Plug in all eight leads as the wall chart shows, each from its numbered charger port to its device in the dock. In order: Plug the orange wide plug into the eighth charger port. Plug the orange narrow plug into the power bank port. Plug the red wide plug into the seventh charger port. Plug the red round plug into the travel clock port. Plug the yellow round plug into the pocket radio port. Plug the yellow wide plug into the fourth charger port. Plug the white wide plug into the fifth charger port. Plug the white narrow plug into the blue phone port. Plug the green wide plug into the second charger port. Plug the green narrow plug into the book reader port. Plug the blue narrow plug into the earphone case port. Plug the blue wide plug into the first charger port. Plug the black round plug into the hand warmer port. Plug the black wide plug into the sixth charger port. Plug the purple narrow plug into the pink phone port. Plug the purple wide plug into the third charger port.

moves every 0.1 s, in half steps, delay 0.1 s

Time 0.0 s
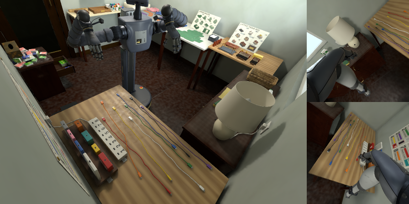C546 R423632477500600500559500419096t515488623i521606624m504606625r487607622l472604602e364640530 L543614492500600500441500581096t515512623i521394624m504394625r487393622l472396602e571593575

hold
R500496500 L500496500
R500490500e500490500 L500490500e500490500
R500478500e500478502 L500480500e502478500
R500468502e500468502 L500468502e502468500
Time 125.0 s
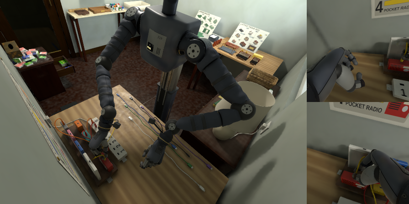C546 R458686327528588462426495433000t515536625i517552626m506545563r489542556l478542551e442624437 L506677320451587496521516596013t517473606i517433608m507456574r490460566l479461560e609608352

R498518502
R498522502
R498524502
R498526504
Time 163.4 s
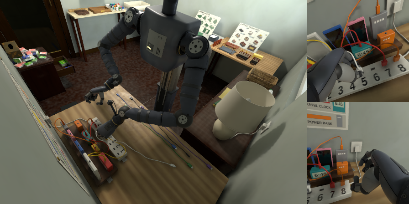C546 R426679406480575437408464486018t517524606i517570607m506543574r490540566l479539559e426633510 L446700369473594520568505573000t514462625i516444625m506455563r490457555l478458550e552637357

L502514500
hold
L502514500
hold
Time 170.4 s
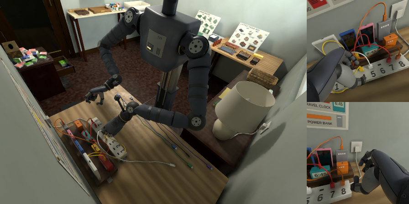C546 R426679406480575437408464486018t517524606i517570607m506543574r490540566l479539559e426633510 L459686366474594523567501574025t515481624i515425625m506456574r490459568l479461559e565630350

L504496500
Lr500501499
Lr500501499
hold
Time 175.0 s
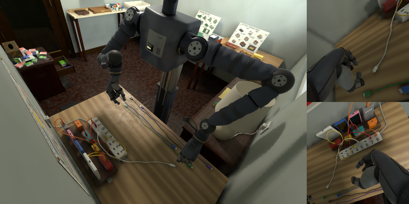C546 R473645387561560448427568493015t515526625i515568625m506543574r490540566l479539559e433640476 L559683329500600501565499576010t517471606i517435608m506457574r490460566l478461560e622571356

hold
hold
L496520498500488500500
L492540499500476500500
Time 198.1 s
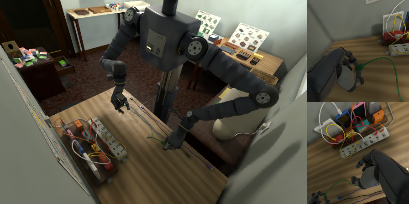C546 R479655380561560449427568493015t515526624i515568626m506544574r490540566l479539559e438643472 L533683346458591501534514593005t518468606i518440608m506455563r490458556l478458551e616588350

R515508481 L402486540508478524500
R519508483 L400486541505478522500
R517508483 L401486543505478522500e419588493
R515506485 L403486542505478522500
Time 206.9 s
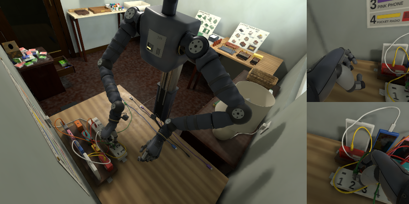C546 R465698348529588462425497434000t515535624i517554626m507545563r490542556l478542551e439637455 L503679327437575482517536592018t517476607i517430608m506456574r490460566l479461560e600605344

R500504502492504503500
R498506502
R500510500
R500510500
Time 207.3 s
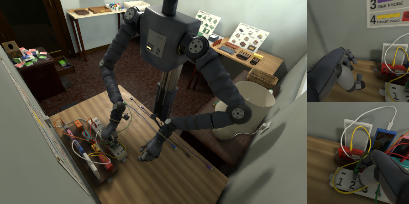C546 R465700348527587458423493436000t515535624i517554626m507545563r490542556l478542551e441639457 L503679327437575482517536592018t517476607i517430608m506456574r490460566l479461560e600605344

R500510502
R498510502
R498510502
R500510502
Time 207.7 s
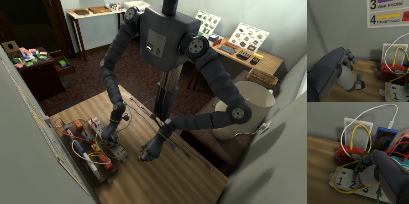C546 R465701348527587458423493436000t515535624i517554626m507545563r490542556l478542551e442639457 L503679327437575482517536592018t517476607i517430608m506456574r490460566l479461560e600605344

hold
hold
hold
Rt501518494i503481492m500500501r500501500
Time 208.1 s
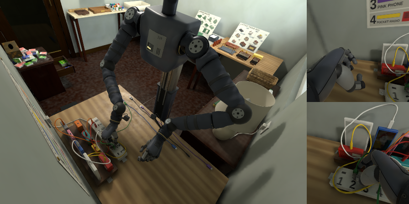C546 R465701348527586458423492436000t516535624i517554626m507545563r490542556l478542551e442640457 L503679327437575482517536592018t517476607i517430608m506456574r490460566l479461560e600605344

Rt503526489i505473487
R498512504
R498516506t503526489m500500499e500500500
R498520506i506473486e502500500
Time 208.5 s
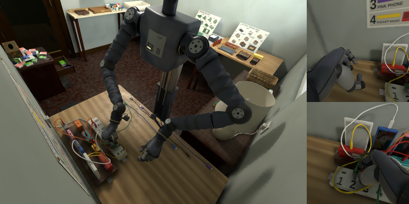C546 R465701348527586458424492436000t516536624i516554626m507545564r490543556l478542551e442640457 L503679327437575482517536592018t517476607i517430608m506456574r490460566l479461560e600605344

R498522506
R498524506
R498524506
hold
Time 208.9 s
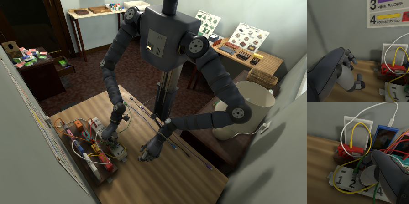C546 R465703349527586457424492436000t516536624i516554626m507545563r490543556l478542551e442640457 L503679327436575482517536592018t517476607i517430608m506456574r490460566l479461560e599605344

R498518506
hold
hold
R500510504t502523491i505476489m500500501
R500504504t500507496i501493496m500500502r500500503l500500502
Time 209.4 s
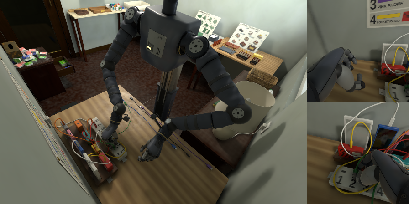C546 R465703349527586457424492436000t516536624i516554626m507545563r490543556l478542551e443640457 L503679327436575482517536592018t517476607i517430608m506456574r490460566l479461560e600605344

R500502502t499489500i499513499m500500506r500497505l501497505
Rt499483501i499520500m500499506r500498505l500498504
R498498502t499482501i499521500l500499503
Rt500491500i499511500m500500502r500500502l500500503
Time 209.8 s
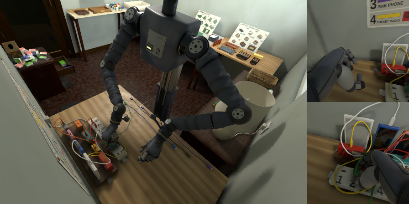C546 R465703349527587458423493436017t515524624i515569625m507544569r490540562l478539556e443640457 L503679327437575482517536592018t517476607i517430608m506456574r490460566l479461560e600605344

Rm500500505r500500502l501500504
R498498500i500501500r500500502l501500504
R495482508r500500502l501500504
R489464519r500500502
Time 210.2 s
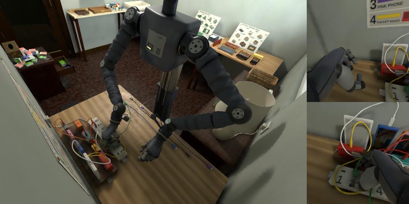C546 R465702349527587458423493436026t515519624i515576625m507544574r490541564l479539560e443640457 L503679327437575482517536592018t517476607i517430608m506456574r490460566l479461560e600605344

R488454529i500500501e462486527
R490452537i500499500e460486531
R493448545e460488539
R497446550e463488543
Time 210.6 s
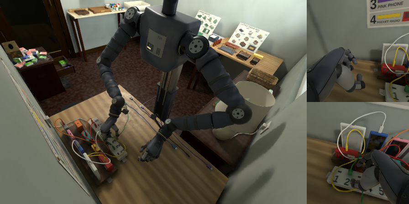C546 R463693355527587458423493436025t515519624i515575625m507544574r490541566l479539562e436638462 L503679327436575482517536592018t517476607i517430608m506456574r490460566l479461560e600605344

R501454544l500500499
R500468532l500500498
R501484516
hold
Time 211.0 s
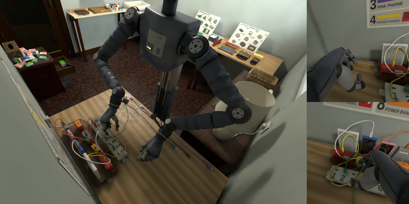C546 R462684364527587458423493436025t515519624i515575625m507544574r490541566l479539561e429636469 L503679327437575482517536592018t517476607i517430608m506456574r490460566l479461560e600605344

Rl500500499
R500500500
hold
Lt501502504i499497506
Lt501511513i498486514
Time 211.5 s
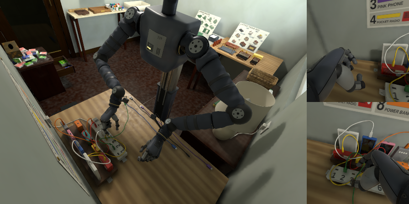C546 R463684364527587458423493436025t515519624i515575625m507544574r490541566l479539560e429635470 L503679327437575482517536592018t517476607i517430608m506456574r490460566l479461560e600605344

Lt502523517i498473516
Lt498531511i500471508
Lt498524503
Lt497511499
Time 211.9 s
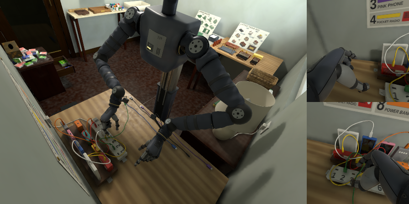C546 R463684364527587458423493436025t515519624i515575625m507544574r490541566l479539560e429635470 L503679327437575482517536592063t517505625i515398625m506456574r490460566l479461560e600605344

Lt499504499
Li500499500
hold
Rt500497501i500504501
Rt500488502i500515502
Rt500477501i500523500
Rt500476499i500522498
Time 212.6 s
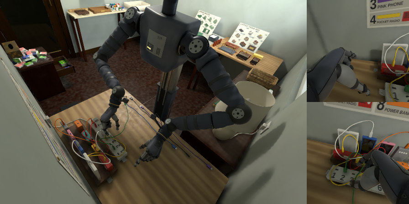C546 R463684364527587458423493436033t515514625i515581627m507544574r490541566l479539560e429635470 L503679327437575482517536592071t516512623i516396624m506456574r490460566l479461560e600605344

Rt500482497i500516497
hold
hold
hold
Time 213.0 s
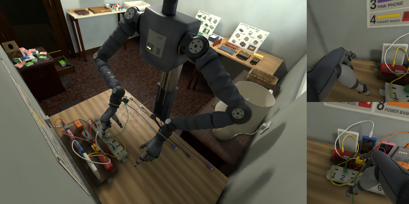C546 R463684364527587458423493436070t515489623i515604624m507544574r490541566l479539560e429635470 L503679327437575482517536592071t516512623i516396624m506456574r490460566l479461560e600605344

R504502530506502502500t500503501i500496501 L493488514512500497500t499496501i499504501
R506502562510502505500t500511501i500488501 L488474531522498495500t499489501i499512501
R508504588515504509500i500488501e485498543 L483462543530498494500t500488501i500512501e501472490
R508504598517504511500t500511500i500492498 L479458551534498494500t500488500i500509499e497472488
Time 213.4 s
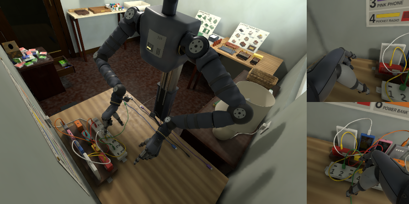C546 R463684370525589461423494437063t515492624i515598626m507544574r490541566l479539560e428636473 L501677330438577488517528595062t515507624i515402626m506456574r490460566l479461560e600603344

R509506602519504509500t500509495i500491489 L477456554538500494500t500489500i500509500
R509506602521504509500t501511489i501488482 L479458551538500492500t500488500i500511500
R511508602521504511500t501512483i501490485 L479460551538500492500t500488500i500512500
R511506602519504511500t501510487i501491493e497500544 L479460551538498494500t500489500i500511500
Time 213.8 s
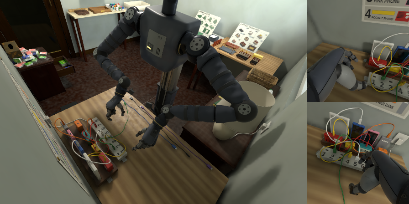C546 R464685392517594472421496438039t515508620i515581615m507544574r490541566l479539560e425636484 L497668342441581508516502599040t515491624i515416626m506456574r490460566l479461560e599598342

R511506604519504511500t501512493i501490499e497498542 L479458553538498494500t500491500i500512500
R509508602519504511500t501510498i502489500e499498542 L479458553538500492500t500491500i500506500
R510514600521504511500t501511499i501495500e505502542 L477460554538500492500t500501500
R510520598521504511500t500503500i500499499e507502544 L479460551538498494500t501496499i501508498m500500499r500500499l500500499
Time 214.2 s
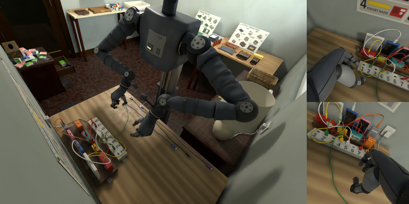C546 R466687414509598484420498440019t517522607i517568608m507544574r490541566l479539560e425635494 L492659354445578529514474596020t515479625i515430626m506456574r490460566l479461560e596595339

R510534596516504507500t500500499i501495498m500500498r500500499l500500499e509500550 L479460551538498494500t500497500i500502500m499500500r500501500l500500499
R508548590510504505500t500499500i500498500m500499500r500499500l501500500e509498553 L479462551538500492500t500497500i500502500m499500500r500501500
R505560582508502505500t501502500e509500550 L479464551538500492500t500494499i500505499m500500499r500500499l500500499
R505562574506502504500t500501500i500499500r500500501e511500543 L481466547534500494500t500498500i500499500m501500500r500499500l500500501
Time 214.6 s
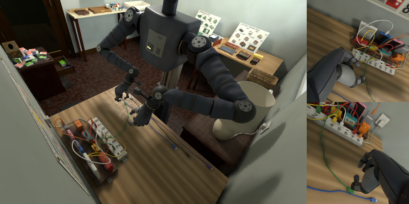C546 R467694434503600495418499443012t517526606i518564607m507544573r490540565l479539559e426635504 L488650365448570549512449585016t515476624i515433625m506457574r490460566l479461559e591593337

R506550560506502504500t500506497i501494497m500500498r500501498l500500498 L486474535526500494500
R505536544t500501500i500499500m500501500r500501500l499500500 L491482523518500497500i499496501m500500501
R504520524t500501500i499503501r500500501 L497492510t500501500
R501506508502500500500i499504502l500500501 L498496504504500500500
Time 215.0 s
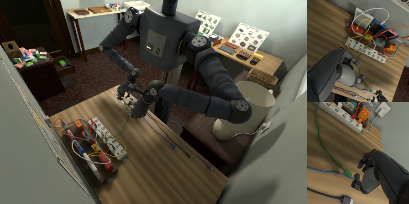C546 R468704447500600499418499443007t517530605i518561606m507543573r490541565l479539559e429636512 L485644374450561562509433573014t515474624i515432625m507457574r490460566l478461560e586592335

Rt500500501
hold
hold
hold
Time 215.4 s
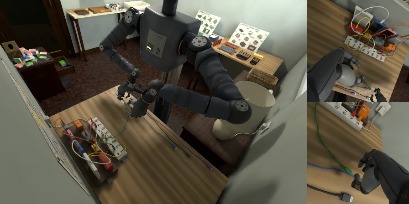C546 R468705449500600500418500443009t517530607i518565608m507544574r490540566l478539560e429635512 L484644374450560563509431572015t515474624i515432626m506457574r490460566l478461560e586592335

R502506500500510500500
R500514502500522500500
R500520504500528500500
R500522502500528500500
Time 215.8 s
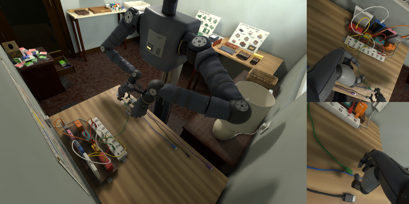C546 R468707449500600500412500452009t517530607i518565608m507544574r490540566l478539560e431637512 L484644374450560563509431572015t515474624i515432626m506457574r490460566l478461560e586592335

R502530502500518500500e519518489
R500534500500508502500e511512489
R500530498e507508490
R502522494
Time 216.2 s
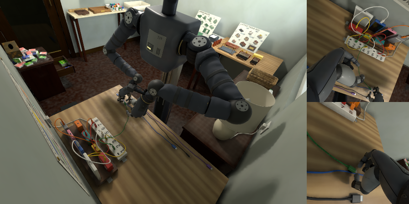C546 R468713449499600500407499462009t517530607i518565608m507544574r490540566l478539560e435641510 L485644374450560563509431572015t515474624i515432626m506457574r490460566l478461560e586592335

R505512488
R507504484
hold
R502500496
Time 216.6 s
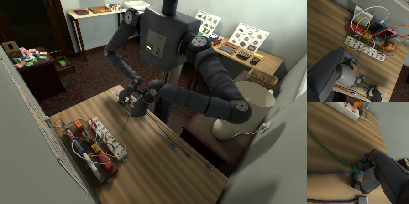C546 R469716446499600500407499462009t517530607i518565608m507544574r490540566l478539560e436643508 L485644374450560563509431572015t515474624i515432626m506457574r490460566l478461560e586592335

L500500500
hold
Rt500504500i500496500
Rt500505500i501495500
Ri501495500
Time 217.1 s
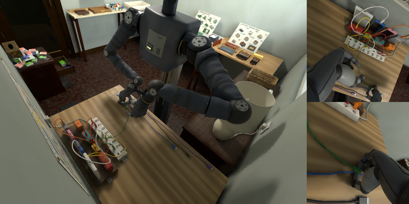C546 R469716446499600500407499462007t517532607i518563608m507544574r490540566l478539560e437643508 L485644374450560563509431572015t515474624i515432626m506457574r490460566l478461560e586592335

Ri501495500
Rt500498499i500499499
Rt500501498i500497498m500499499r500500499
Rt501504497i501494497m500500497r500500497l501500497
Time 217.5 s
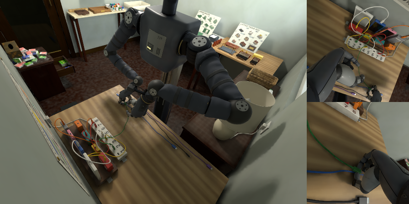C546 R469716446499600500407499462004t517532607i518559608m507544574r490540566l478539560e437643508 L485644374450560563509431572015t515474624i515432626m506457574r490460566l478461560e586592335

Rt501506497i501493497
Rt501506498m500500497r500500497
Rm500500497r500500497l501500497
Rm500500497r500500497
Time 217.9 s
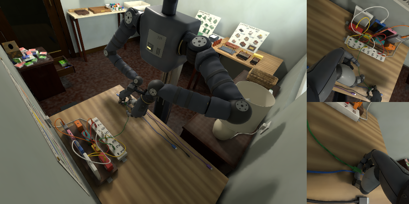C546 R469716446499600500407499462002t518534606i519557607m507544570r490540563l479539557e437643508 L485644374450560563509431572015t515474624i515432626m506457574r490460566l478461560e586592335

Rm500500497r500500497
R500496500t500506497m500500497r500500497l500500498
R500478496498502500500
R499454490496504500500m500500497r500501498l500501498
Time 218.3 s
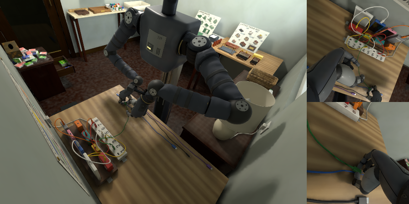C546 R469715446499600500407499462002t518534606i518557607m507544566r490540559l479539553e437643508 L485644374450560563509431572015t515474624i515432626m506457574r490460566l478461560e586592335

R499426480488506499500e486490501
R498408468480510499500e486490497
R497406452474512500500m500501498r499501499l500501499e493498488
R496414436470514500500e500508476
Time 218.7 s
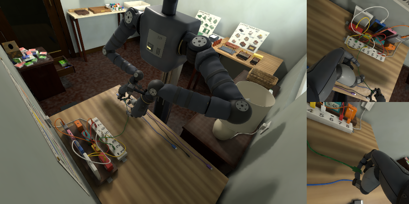C546 R469699441500599489405496468001t518534606i518557607m507544564r490541558l479540552e434641508 L485644374450560563509431572015t515474624i515432626m506457574r490460566l478461560e586592335

R495428420468516500500e508516461 L494502504
R496440408466516500500r500501499l500501499e515518449 L489504511
R496448402466516500500e518520443 L485508515
R496452402466516500500e520518441 L483508519
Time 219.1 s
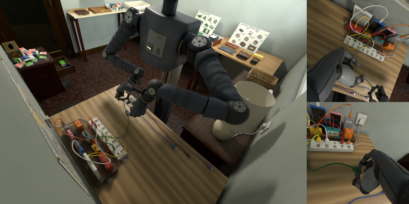C546 R468684422498594466402491480002t518534606i518557607m507545562r490542557l478542551e436644500 L483644376450560563509431572015t515474624i515432626m506457574r490460566l478461560e584593334

R496452404466516500500e524516438 L483508521
R496450402466516502500e524514436 L483506519
R496452404466516500500e526510434 L485506515
R498456408468514500500e535514446 L487506513
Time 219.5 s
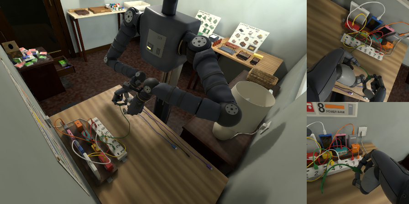C546 R468673400492583445401487495002t518534606i518557607m507545562r490542556l478542551e441647487 L479646380450560563509431572015t515474624i515432626m506457574r490460566l478461560e579596334

R497464426474512500500e542516465 L491506511
R499474450482508499500e533512476 L493504509
R500486476490504501500 L496500506
hold
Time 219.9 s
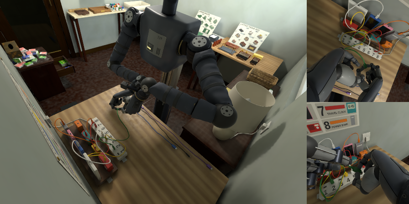C546 R467666386488573433401488504002t518534606i518557607m507545562r490542556l478542551e448650478 L477647382450560563509431572015t515474624i515432626m506457574r490460566l478461560e575598333

hold
hold
hold
hold
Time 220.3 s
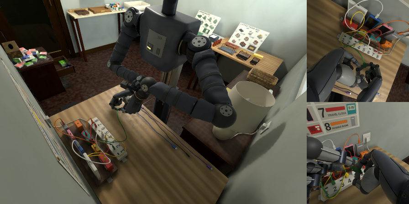C546 R467666385488572432401488505002t518534606i518557607m507545562r490542556l478542551e449650477 L477647382450560563509431572015t515474624i515432626m506457574r490460566l478461560e575598333

L495512508502498500500
L491526519504498498500
L487536521506498498500e476520504
R498500500 L485538513504496498500e480518503
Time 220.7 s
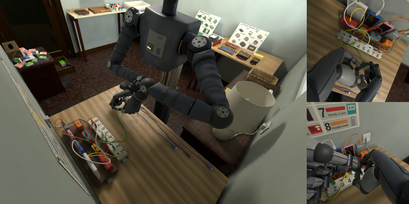C546 R467666386488572432401488505002t518534606i518557607m507545562r490542556l478542551e449650477 L476650384450559564508430571015t515474624i515432626m506457574r490460566l478461560e573600334

L488538495504496498500e490514505
L493536480504498498500
L491530481
L485520489502500500500
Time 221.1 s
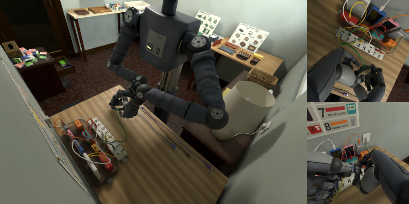C546 R467666386488572432401488505002t518534606i518557607m507545562r490542556l478542551e449650477 L473658383450558564505428569015t515474624i515432626m506457574r490460566l478461560e571603335

L484510499
L486504503
hold
L498500502
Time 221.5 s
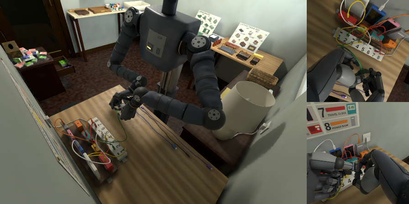C546 R467666386488572432401488505002t518534606i518557607m507545562r490542556l478542551e449650477 L470660382450557565505427568015t515474624i515432626m506457574r490460566l478461560e568604335

hold
hold
L496502504500498500500t500496500i500505500
L492504507500496498500t500495500i500506500
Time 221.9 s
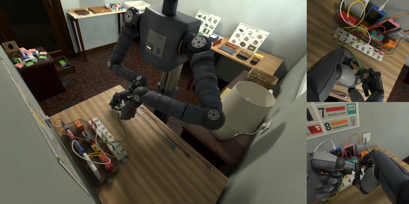C546 R467666385488572432401488505002t518534606i518557607m507545562r490542556l478542551e449650477 L470660382450557565505427568015t515474624i515432626m506457574r490460566l478461560e568605335

L493504509i501507500
L495504508t500496500i501507500
L496502504500498500500t500497500i501506500
Lt500497500i501507499
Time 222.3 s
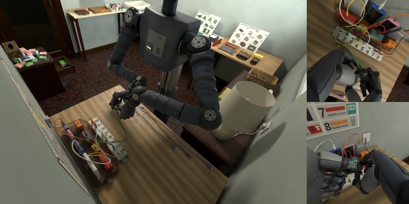C546 R467666386488572432401488505002t518534606i518557607m507545562r490542556l478542551e449650477 L469661384449558564503427568005t515469624i516441626m506457574r490460566l478461560e566606335

L500500500t500496500i501507499
Lt500496500i500503500
Lt499500500
Lt500496499i501506498m500500499l500500499
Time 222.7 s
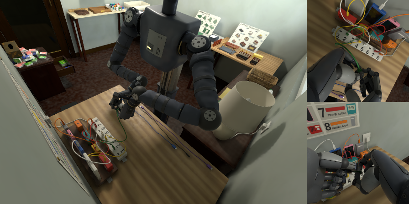C546 R467666386488572432401488505002t517534606i518557607m507545562r490542556l478542551e449650478 L469661384449558563503427569001t515466625i516444626m506457574r490460566l478461560e565606335

Lt501492497i502510496m500500497r500500497l501500497
Lt501489496i502512495
Lm500500497r500500497l501499497
Li502512496m500500497r500500497l501499497
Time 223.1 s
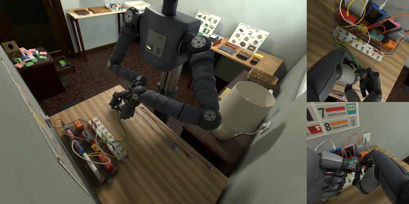C546 R467666386488572432401488505002t517534606i518557607m507545562r490542556l478542551e449650478 L469662384449558563503427569000t516465624i516446625m506457571r490460563l479461557e565606335

Lm500500497
Lm500500497r500500497l500500498
hold
Lm500500497r500499497l500500498
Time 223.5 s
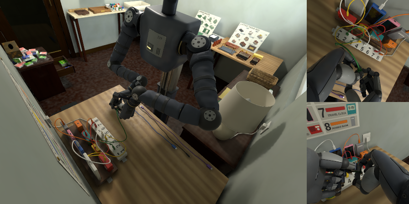C546 R467666386488572432401487505002t517534606i518557607m507545562r490542556l478542551e449650477 L469662384449558563503427569000t516465624i517446626m506456567r490460560l479460554e565606335

Rt501504498i501495498r500501500
Rt500501499i500498499 Lm500500497r500499498l500499498
Rt500499500i500501500r500499500
Rt500497500i500502500r500499500
